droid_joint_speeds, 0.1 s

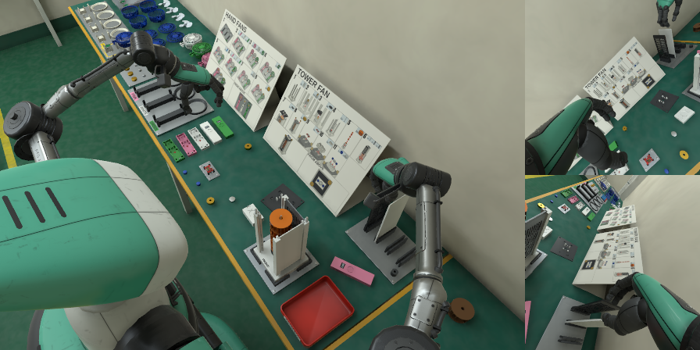R joints 111 37 -102 73 116 -54 -43, 639 -127 254, 20 -8 -98, 37 93 0, 20, tips 15 29 125, 23 65 125, 6 64 126, -10 40 66, -22 39 60. L joints 96 89 -64 114 95 -76 8, 454 357 335, 0 0 -100, -95 31 0, 66, tips 15 -6 124, 24 -87 125, 6 -87 125, -10 -40 66, -21 -39 60. Torso joints 245. Base. Camera 102 -333 985, 38 48 -79, 76 -65 -4

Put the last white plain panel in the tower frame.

[-0.33, -0.46, 0.37, -1.24, 0.44, -0.73, -1.37, 0.79, 0.000, 0.000, 0.000, 0.000, 0.000, 0.000, 0.000, 0.000, 0.000, 0.000, 0.000, 0.000, 0.000, 0.000, 0.000, 0.00, 0.00, 0.00, 0.00, 0.00, 0.00, 0.00, 0.32, 0.000, 0.000, 0.000, 0.000, 0.000, 0.000, 0.000, 0.000, 0.000, 0.000, 0.000, 0.000, 0.000, 0.000, 0.000, 0.000, 0.000, 0.000, 0.00]
